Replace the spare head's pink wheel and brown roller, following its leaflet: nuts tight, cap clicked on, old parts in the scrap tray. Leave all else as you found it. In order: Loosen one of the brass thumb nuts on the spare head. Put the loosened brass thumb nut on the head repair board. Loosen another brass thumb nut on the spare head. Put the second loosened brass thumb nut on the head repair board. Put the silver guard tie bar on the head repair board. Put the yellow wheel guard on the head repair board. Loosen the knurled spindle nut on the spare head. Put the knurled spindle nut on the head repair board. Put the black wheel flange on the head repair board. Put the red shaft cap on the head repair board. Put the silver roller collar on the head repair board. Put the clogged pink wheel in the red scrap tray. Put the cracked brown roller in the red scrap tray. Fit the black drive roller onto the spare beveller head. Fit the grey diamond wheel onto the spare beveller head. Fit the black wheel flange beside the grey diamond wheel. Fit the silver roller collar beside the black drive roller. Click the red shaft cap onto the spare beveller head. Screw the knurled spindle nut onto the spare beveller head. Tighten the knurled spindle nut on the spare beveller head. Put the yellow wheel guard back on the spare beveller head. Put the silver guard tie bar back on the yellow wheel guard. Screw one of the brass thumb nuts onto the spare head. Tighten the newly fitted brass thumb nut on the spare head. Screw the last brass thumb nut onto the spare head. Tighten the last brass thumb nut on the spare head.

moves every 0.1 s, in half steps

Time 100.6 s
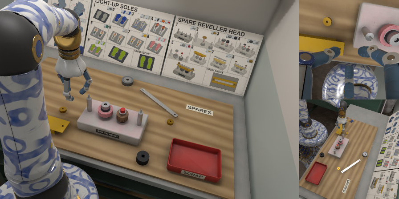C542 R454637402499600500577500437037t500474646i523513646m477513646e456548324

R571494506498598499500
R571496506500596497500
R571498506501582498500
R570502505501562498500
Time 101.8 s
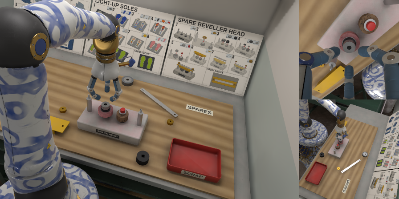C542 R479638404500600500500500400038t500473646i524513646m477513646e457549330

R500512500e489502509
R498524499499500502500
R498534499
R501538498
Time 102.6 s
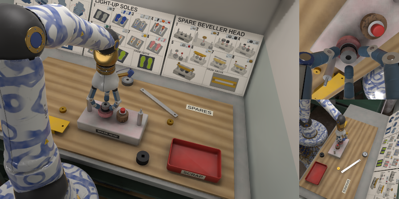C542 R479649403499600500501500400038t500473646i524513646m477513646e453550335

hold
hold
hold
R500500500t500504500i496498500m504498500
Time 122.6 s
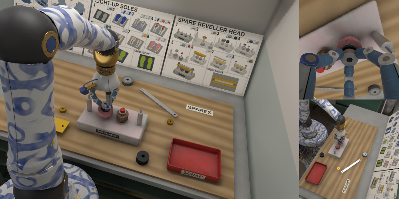C542 R479649404500600500452500588023t500481646i517510646m483510645e459549333

R500498500500378500500
R498498499500380500500
R498498499501380498500
R498498499500378500500t500515493m519492490
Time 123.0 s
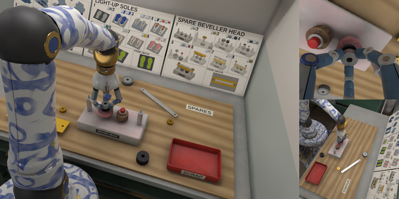C542 R479649404500600500402500519023t500481646i517510646m483510645e460549333

R498498499500380500500i481487489
R498498499500380500500
R500498497500382500500
R500498497500388500500t500512495i486491492m515494493
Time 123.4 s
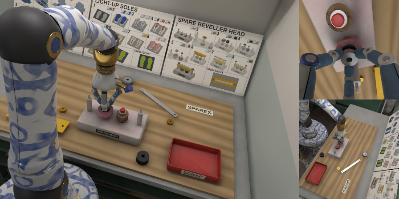C542 R479649404500600500416499446023t500481646i517509646m483510645e461550333

R500498497500414500500t500504498i495497498m505498498
R500498497500448500500t500499500i501500500m499500500
R501498498500490500500t500499500i501501500m499501500
R501498498500528500500t500499500i502501500m499502500e492500501
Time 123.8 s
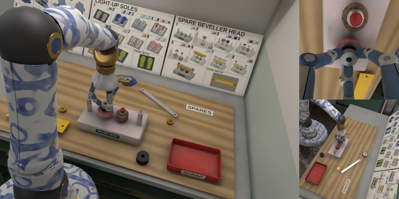C542 R479649404500600500444499417027t500479646i518510646m481510646e461549333

R500498500500568500500t500498500i502501500m499502500
R498500499500598500500t500497500i503502500m498502500
R501500498500614500500t500497499m499501500
R500500500500620500500i502501500m499501500
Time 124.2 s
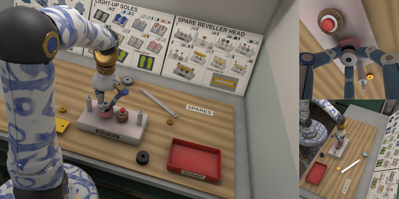C542 R479649403500600500403500477033t500475646i521512646m479512646e460549333

R500500500500620500500t500498500i502501500m499501500
R500500500500620500500m498501501
R500500500500622500500t500499501
R500500500499622502500i501501501
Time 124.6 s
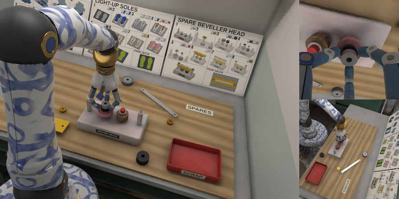C542 R479649404500600501421500561036t500474647i523513646m478513647e459549333

R500500500499620502500t500499500
R500498500500620500500m499500500
R500498500500620500500
R500500500500620500500
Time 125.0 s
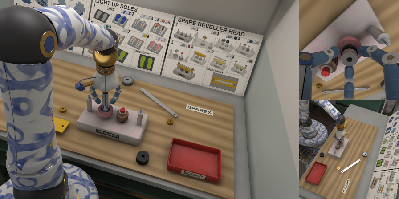C542 R479649403500600500496500600038t500473646i524513647m477513647e459549333

R500500500500622500500
R500500500500622500500
R500500500500620500500
R500500500500620500500
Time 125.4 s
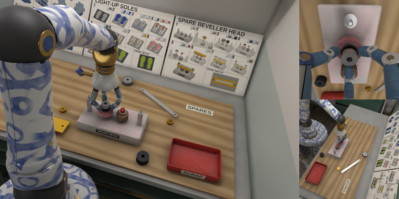C542 R479649404501600500575499567038t500473646i523513647m477513647e458550333

R500500500500620500500e489502504
R500500500500620500500
R500500500500620500500
R501498498500620500500
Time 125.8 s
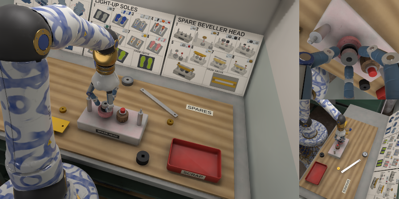C542 R479649404500600500599499484038t500473646i523513647m477513647e456550334

R500498500500620500500
R500500500500620500500
R500500500500618500500
R500500500500610500500t500502500i497498500m503499500
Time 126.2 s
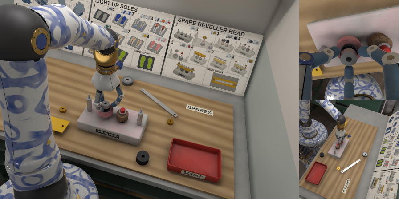C542 R479649404500600500552500415038t500473646i523513647m477513647e455550335

R500500500500584500500t500505500i495497500m505498500
R500500500500556500500i495497499
R500500500500528500500t500505500m504498500
R500500500500510500500t500504499i493496498m506496498
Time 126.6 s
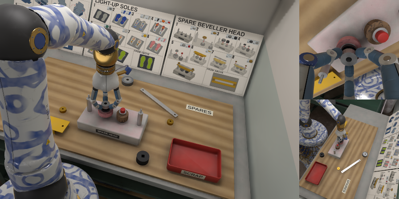C542 R479649404500600500520500402028t500478646i519511646m481511647e455550335

Rt500514494i481489490m519489490
Rt500522488i472484481m528484481
R500498500t500516492i479488487m521488487
Rt500513494i483490490m517490490
R500498500500490500500t500511495i484491492m515491492
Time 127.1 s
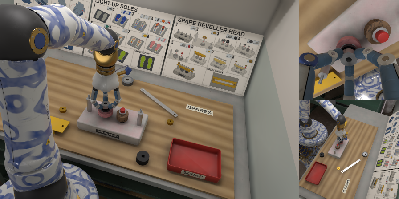C542 R479649403500600500519500402023t500480646i516509646m483510646e455550335

R500498500500474500500
R500498500500446500500i485491492
R500498500500414500500
R500498500500392500500
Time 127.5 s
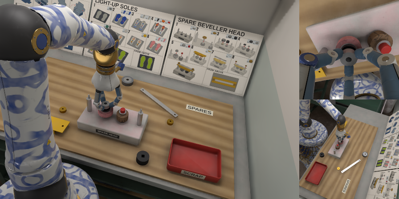C542 R479649403500600499562499422023t500480646i516510646m483510646e455550335

R500498500500384500500t500513494i483489490m518490490
R500498500502380501500t500515493i481488488m520489488
R500498500502378501500i480487488m521489488
R498498499500380500500
